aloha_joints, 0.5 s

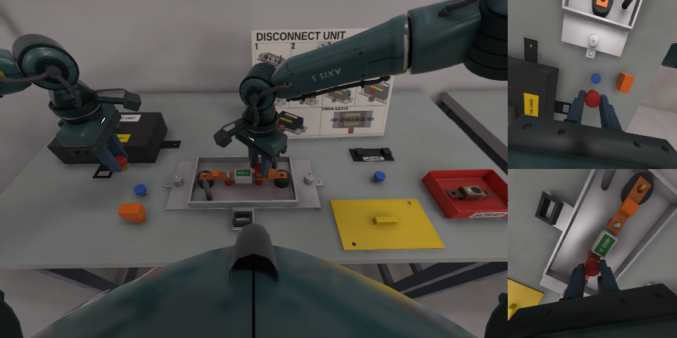R joints 107 11 -119 92 -72 65 118, 445 -14 62, 0 -1 -100, 71 71 -1, 26. L joints 111 63 -113 112 -83 83 138, 418 295 114, 0 0 -100, -100 -3 0, 26. Torso joints 401. Base. Head 0 50. Camera 106 0 458, 64 0 -77, 0 -100 0
[1.931, 1.104, -1.967, 1.951, -1.446, 1.445, 2.407, 0.24, 1.874, 0.184, -2.079, 1.602, -1.254, 1.142, 2.053, 0.24, 0.401, 0.000, 0.000, 0.000, -0.001, 0.873]

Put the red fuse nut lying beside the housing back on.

[1.932, 1.105, -1.967, 1.952, -1.446, 1.446, 2.408, 0.15, 1.871, 0.174, -2.083, 1.591, -1.247, 1.151, 2.062, 0.38, 0.400, 0.000, 0.000, 0.000, -0.001, 0.872]
